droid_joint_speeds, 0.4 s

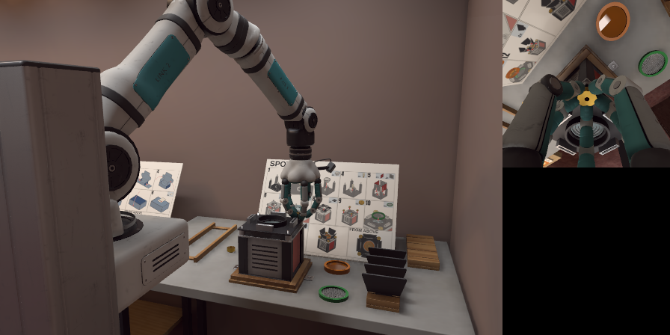R joints 20 36 93 0 51 170, 607 -195 959, 0 0 -100, -99 17 0, 19, tips 0 -17 146, 17 -5 146, 11 15 146, -10 15 146, -16 -5 146. Torso joints 703. Base. Camera -399 -443 1262, 92 36 -17, 36 -93 -1

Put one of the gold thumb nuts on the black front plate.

[0.00, 0.00, 0.00, 0.00, 0.00, -0.04, 0.87, -0.005, -0.056, 0.035, 0.068, -0.020, 0.045, 0.048, 0.058, 0.048, -0.053, 0.063, 0.056, -0.059, -0.017, 0.036, 0.000, 0.000, 0.000, 0.000]
